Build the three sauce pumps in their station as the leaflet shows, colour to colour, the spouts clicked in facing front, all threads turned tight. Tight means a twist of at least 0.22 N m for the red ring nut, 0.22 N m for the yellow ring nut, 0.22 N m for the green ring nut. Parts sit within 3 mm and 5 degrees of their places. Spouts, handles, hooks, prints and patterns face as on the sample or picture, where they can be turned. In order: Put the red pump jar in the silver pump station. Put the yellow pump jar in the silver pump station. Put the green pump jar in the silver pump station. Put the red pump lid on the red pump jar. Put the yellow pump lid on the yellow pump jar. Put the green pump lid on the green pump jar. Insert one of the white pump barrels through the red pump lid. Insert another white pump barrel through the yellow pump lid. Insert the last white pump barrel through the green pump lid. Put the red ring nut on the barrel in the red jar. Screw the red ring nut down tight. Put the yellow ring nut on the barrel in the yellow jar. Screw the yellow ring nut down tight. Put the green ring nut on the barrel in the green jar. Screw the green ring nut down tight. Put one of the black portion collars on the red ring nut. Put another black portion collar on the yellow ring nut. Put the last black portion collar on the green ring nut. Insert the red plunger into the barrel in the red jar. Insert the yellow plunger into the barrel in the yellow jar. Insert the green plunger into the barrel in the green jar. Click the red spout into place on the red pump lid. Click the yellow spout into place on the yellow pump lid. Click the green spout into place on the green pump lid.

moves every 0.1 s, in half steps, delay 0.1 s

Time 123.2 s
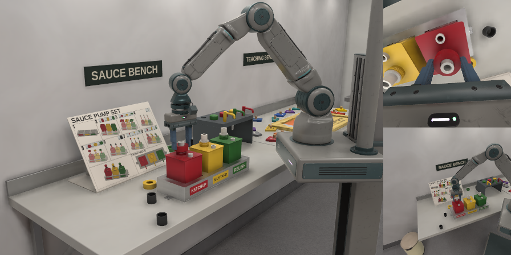C514 R490597572500600500409500458051e558483586

R500502500500608500500e504502474
R500502500500606500500
R500502500500606500500
R500502500500608500500
R500502500500606500500
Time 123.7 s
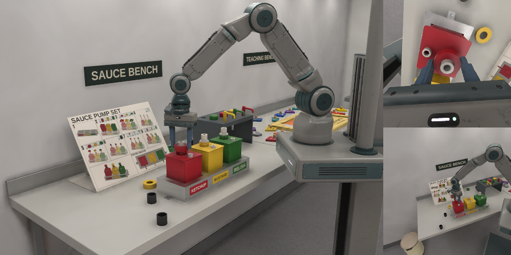C514 R490597572500600500414500550051e559484578

R500502500500594500500
R500502500500576500515
R500502500500546500500
hold
hold
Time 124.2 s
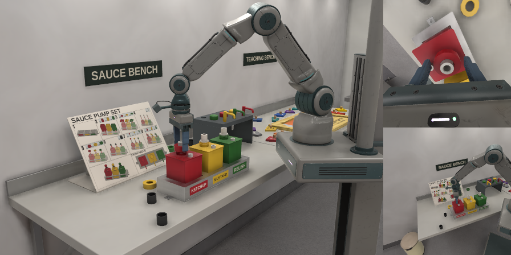C514 R490597572500600500461500592066e560485573

R500500500500494500500
R500498500500468500500
R500498500500436500500
R500498502500410500500
R500500500500394500500
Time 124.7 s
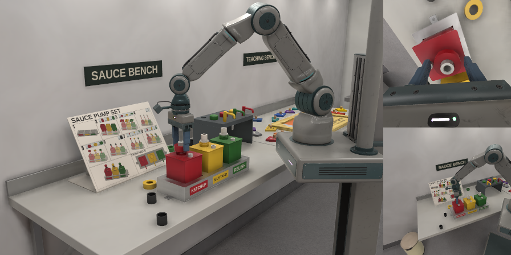C514 R490597572500600500443500582066e560484575

R500500500500388500500
R500500500500386500500
R500500500500386500500e493496542
R500500500500386500500
R500500502500386500500
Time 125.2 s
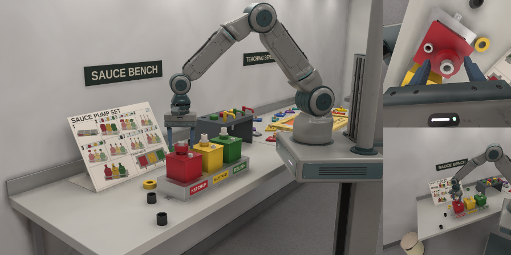C514 R490597572500600500401500487066e558483586

R500500500500386500500
R500500500500386500500
R500500500500386500500
R502500500500386498500
R502500500500386498500
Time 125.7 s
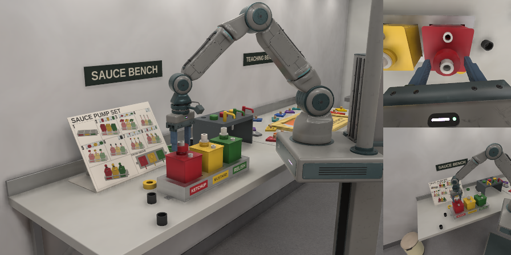C514 R490597572500600500459500409066e556484594

R500500500500386500500
R500500500500386500500
R500500500500386500500
R500500500500386500500e491512543
R500500502500386500500
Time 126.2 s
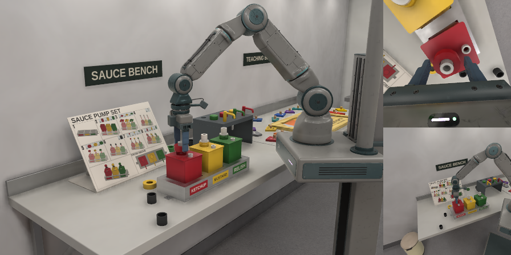C514 R490597572500600500557500418066e554486603

R500500502500386500500
R500500500500386500500
R500500498500386500500
R500500500500386500500
R500500500500386500500
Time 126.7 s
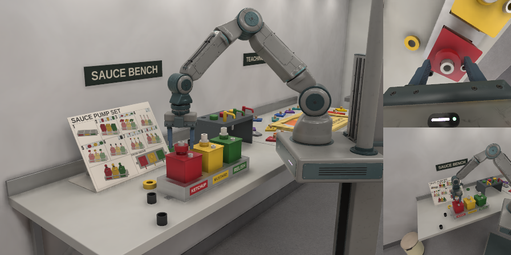C514 R490597572500600500600500506066e552489613

R500500500500386500500
R500500500500386500500
R500500500500386500500e487528541
R500500500500388500500
R500500500500400500500
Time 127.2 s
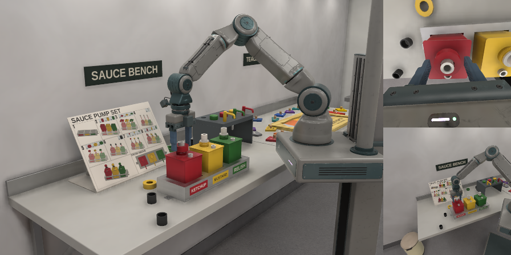C514 R490597572500600500556500583066e549494621

R500500500500418500500
R500500500500452500500
R500500500500482500500
hold
hold
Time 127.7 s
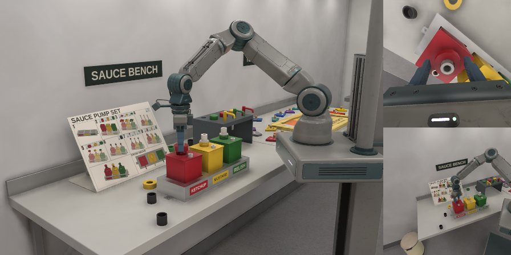C514 R490597572500600500500500600066e548498626

R500500500500500500480
hold
hold
hold
R500500500500518500492
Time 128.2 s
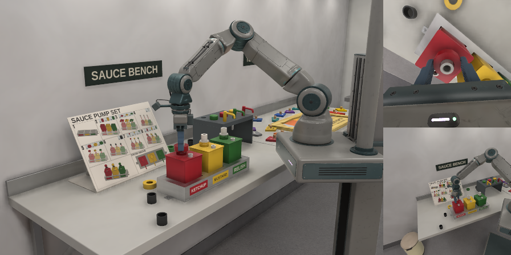C514 R490597572500600500500500600051e548498626

R500500500500548500500
R500502500500578500500
R500502500500600500500e508478473
R500502500500610500500
R500502500500614500500
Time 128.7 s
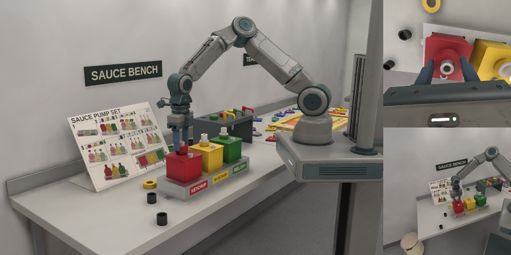C514 R490597572500600500564500577051e549494620

R500502500500614500500
R500502498500614500500
R500502500500614500500
R500502500500614500500
R500502500500614500500
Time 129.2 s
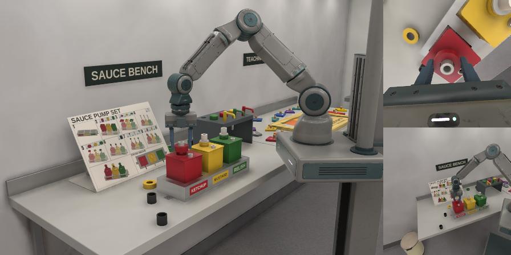C514 R490597572500600500600500495051e552489612

R500502500500614500500
R500502500500614500500e508490469
R498502500500614500500
R498502500500614500500
R498502500500614500500
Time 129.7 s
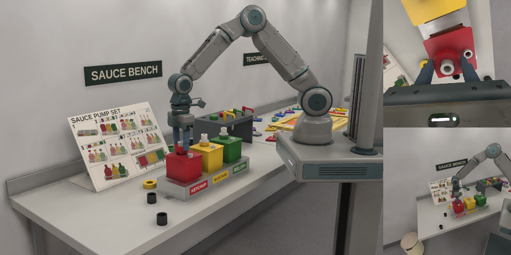C514 R490597572500600500539500408051e555485601

R500502500500614500500
R500502500500616500500
R500502500500616500500
R500502500500614500500
R500502502500614500500
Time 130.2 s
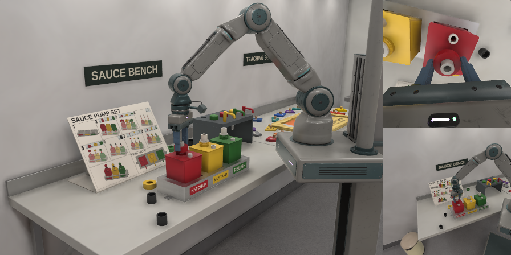C514 R490597572500600500450500413051e556484593

R500502502500614500500
R500502502500614500500e504500472
R500502500500614500500
R500502500500614500500
R500502500500614500500
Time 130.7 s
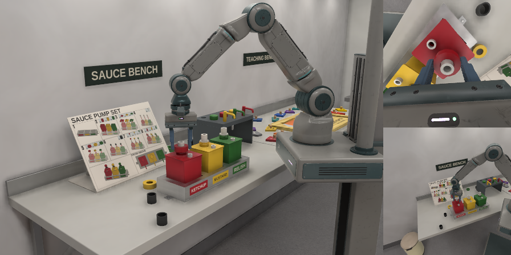C514 R490598572500600500400500508051e558484583

R500502500500614500500
R502502500500614500500
R502502500500606500500
R502502500500594500500
R500502500500568500515
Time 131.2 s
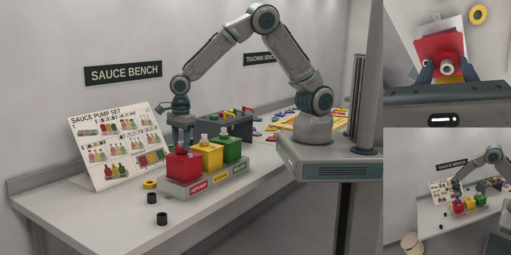C514 R490598572500600500442500582051e560484575

R500502500500532500500
R500500500500508500500
hold
R500500500500482500500
R500500500500452500500
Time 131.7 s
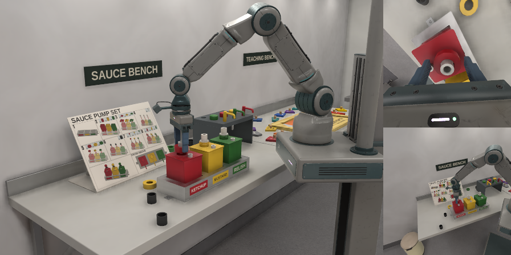C514 R490598572500600500461500592066e560485572

R500500500500422500500
R500498502500400500500
R498498500500390500500e493494542
R498498500500386500500
R500500502500386500500
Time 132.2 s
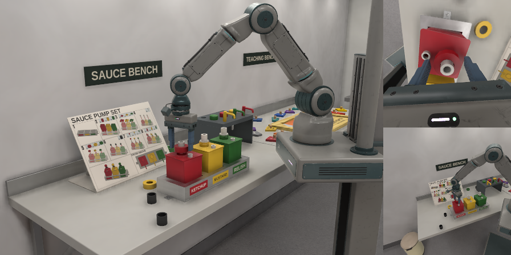C514 R490598572500600500404500528066e558484581

R502500500500386500500
R500500500500386500500
R500500500500386500500
R500500500500386500500
R502500500500386500500
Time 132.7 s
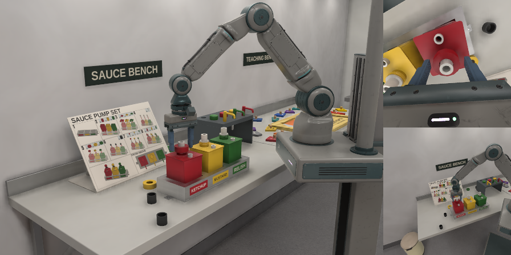C514 R490598572500600500426500432066e557483590

R500500500500386500500
R500502500500386500500
R500500500500386500500e489508539
R500500500502386500500
R500500502500386500500
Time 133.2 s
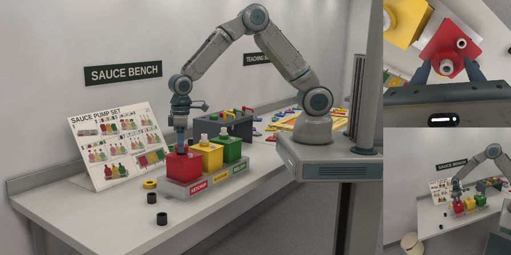C514 R490598572500600500509500400066e555484597

R500500500500386500500
R500500500500386500500
R500500500502386500500
R500500500500386500500
R500500500500386498500e489518543
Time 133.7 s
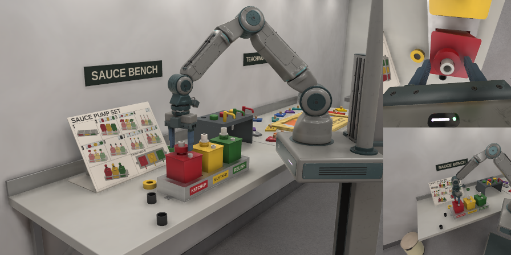C514 R490598572500600500590500456066e553487606

R500500502500386500500
R500500500500386500500
R502500500500386500500
R500500498500386500500
R500500500500386500500
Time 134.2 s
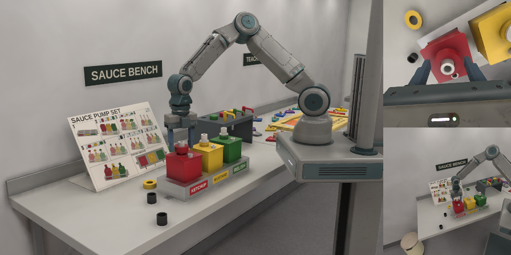C514 R490598572500600500578500562066e550492618

R500500500500386500500e487528541
R500500500500394500500
R500500502500408500500
R500500500500434500500
R500500498500468500500
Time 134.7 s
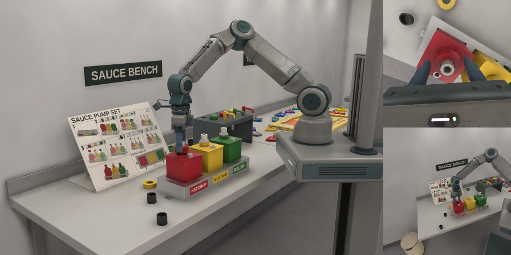C514 R490597572500600500508500600066e548498625

hold
R500500500500500500500
hold
R502500500500500500480
hold
hold
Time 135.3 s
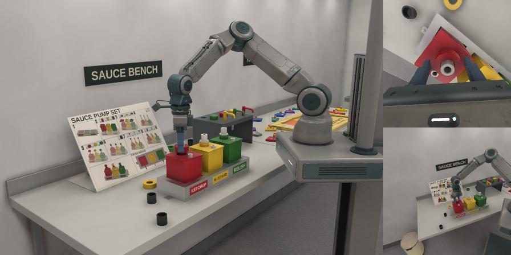C514 R490598572500600500500500600057e547499627

R500500500500500500491
R500500500500518500490
R500500500500548500500
R500500500500578500500
R500500500500598500500
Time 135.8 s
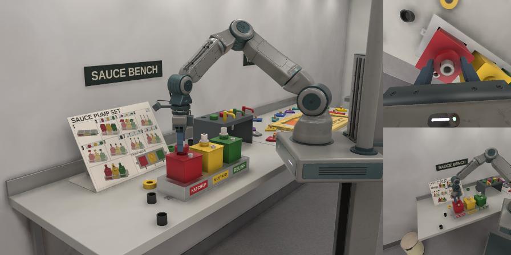C514 R490598572500600500515500599051e548497625

R500500500500610500500e510478469
R500500500500614500500
R500500500500614500500
R500500500500614500500
R500500500500614502500
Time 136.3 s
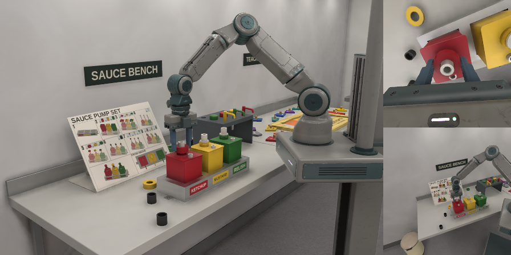C514 R490598572500600500589500545051e550492616

R498500500500614500500
R498500500500614500500
R498500500500616500500
R500500500500614500500
R500500500502614500500e509490467
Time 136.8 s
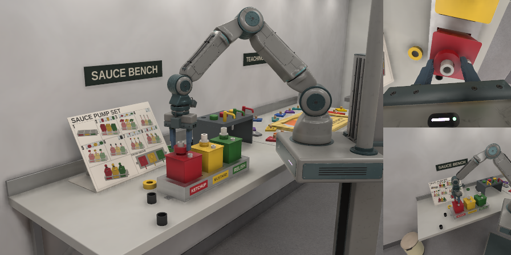C514 R490598572500600499585499447051e553487606

R500502500500614500500
R500502500500614500500
R500502500502614500500
R500502500500614500500
R500502500500614500500
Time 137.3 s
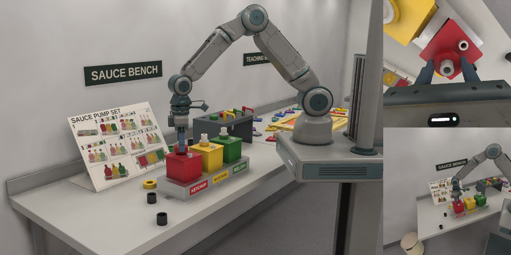C514 R490598572500600500499500400051e555485597

R500502500500614500500
R500502500500614500500
R500502500500614500500
R500502500500614500500
R502502502500616500500
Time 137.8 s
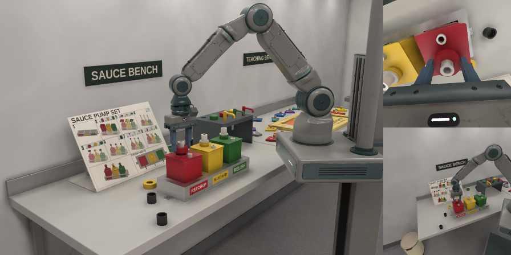C514 R490598572500600500410500457051e557484586

R502502502500616500500e504500472
R500502500500614500500
R500502500500614500500
R500502500500614500500
R500502500500606500500
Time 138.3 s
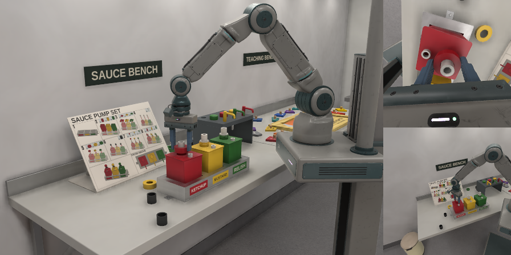C514 R490598572500600500417500556051e559484577

R500502500500594500500
R500500500500566500515
R500500500500532500500
hold
hold
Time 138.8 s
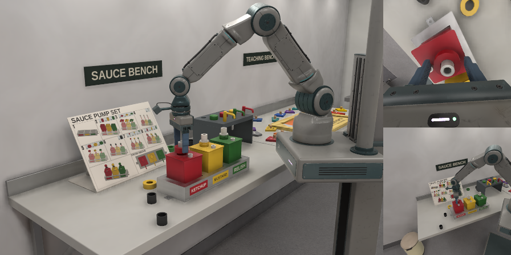C514 R490598572500600500462500593066e560485572

R500500500500482500500
R500500500500452500500
R500500500500422500500
R500498502500400500500
R500498500500390500500
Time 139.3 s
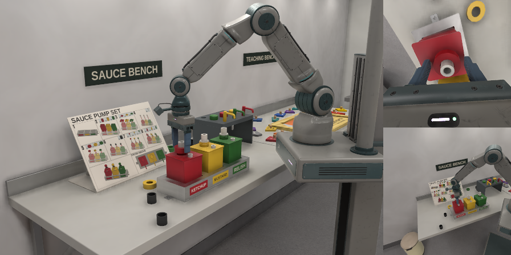C514 R490599572500600500436500577066e559485575

R500500500500386500500
R500500500500386500500
R500500500500386500500e491498541
R500500500500386500500
R500500502500386500500
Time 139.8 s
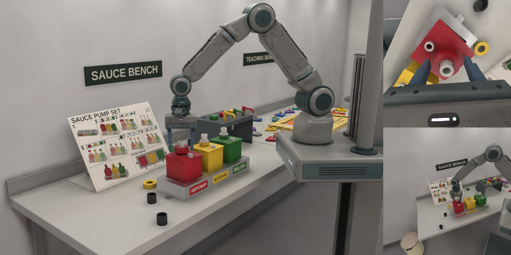C514 R490598572500600500401500487066e558484584

R500500500500386498500
R500500500500386498500
R500500500500386500500
R500500500500386500500
R500500500500386500500
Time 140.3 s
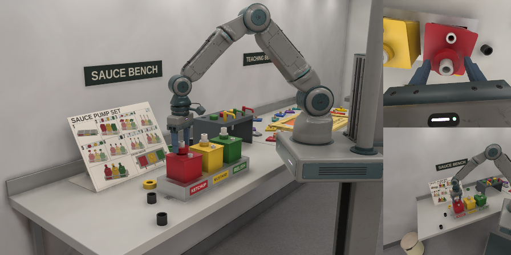C514 R490599572500600500460500408066e556484593

R500500500500386500500
R500500502500386500500
R502500500500386500500e491512541
R500500500500386500500
R500500500500386500500
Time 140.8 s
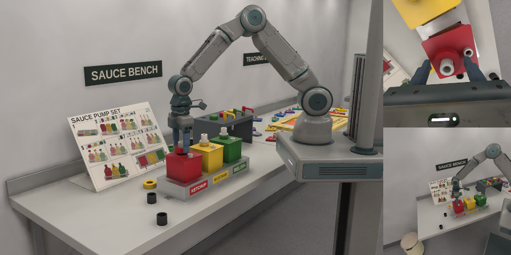C514 R490598572500600500557500418066e554486602

R500500500500386500500
R500500500500386500500
R500500500500386500500
R500500500500388500500
R500500500502388500500e487522541
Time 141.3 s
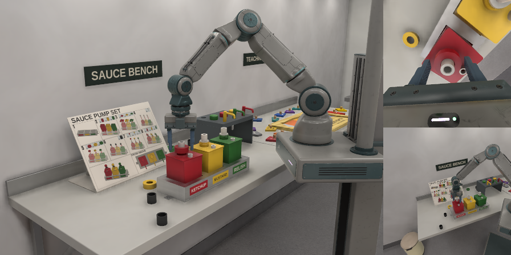C514 R490598572500600499599500516066e551490614

R500500500500386500500
R500500500500386500500
R500500500500386500500
R500500500500392500500
R500500502500406500500
